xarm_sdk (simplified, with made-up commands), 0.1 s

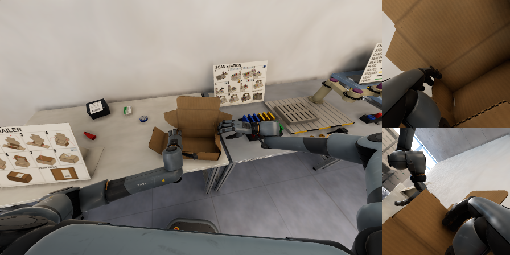R 550 -144 120, 12 67 -74, -2 74 67, 57, tips 17 10 124, 27 83 125, 6 84 125, -16 85 121. L 500 100 57, 25 4 -97, -95 -18 -25, 96, tips 17 34 108, 32 -128 108, 6 -129 109, -20 -129 106. Base. Head 4 50. Camera 126 4 666, 65 4 -76, 6 -100 0
right.set_servo_cartesian([549.9, -144.1, 120.3, 137.6, 5.5, 176.3])
right.set_gripper_position(509)
right.move_thumb(16.8, 9.7, 123.7)
right.move_index(26.9, 83.1, 124.5)
right.move_middle(5.6, 84.1, 124.8)
right.move_ring(-16.0, 84.5, 120.9)
left.set_servo_cartesian([500.4, 99.5, 57.3, -165.5, -0.4, -79.7])
left.set_gripper_position(850)
left.move_thumb(17.3, 34.3, 108.0)
left.move_index(31.6, -128.1, 108.3)
left.move_middle(5.6, -129.0, 109.2)
left.move_ring(-20.3, -129.0, 105.5)
base.move(0.0, 0.0, 0.0)
head.move(3.7, 49.7)

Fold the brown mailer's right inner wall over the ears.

right.set_servo_cartesian([550.2, -119.1, 111.5, 140.1, 5.8, 176.5])
right.set_gripper_position(516)
right.move_thumb(16.9, 9.3, 123.7)
right.move_index(26.8, 83.9, 124.5)
right.move_middle(5.6, 84.3, 124.9)
right.move_ring(-16.4, 85.1, 120.9)
left.set_servo_cartesian([499.2, 100.1, 50.8, -167.3, -0.4, -79.6])
left.set_gripper_position(848)
left.move_thumb(17.6, 35.3, 106.9)
left.move_index(31.2, -128.2, 108.3)
left.move_middle(5.6, -121.1, 114.1)
left.move_ring(-20.6, -129.1, 105.5)
